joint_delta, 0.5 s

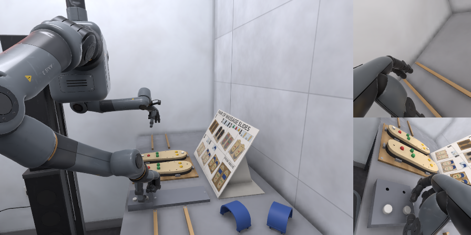R joints -30 64 -48 125 1 -17 16, 230 -178 40, 2 3 -100, 62 78 4, 12, tips 17 27 107, 26 66 109, 6 44 75, -13 40 67. L joints -28 30 -10 128 -13 -86 79, 359 401 159, -1 0 -100, -47 -88 0, 96, tips 16 13 122, 29 -106 123, 6 -107 125, -13 -40 67. Torso joints 817. Base. Camera 174 -812 479, 26 94 -23, 96 -27 -3

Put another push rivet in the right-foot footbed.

R506491495491500499497501t500500501i500500500m500500499r500500500 Lt500500500i501499500m500500500r500500500 B500500500
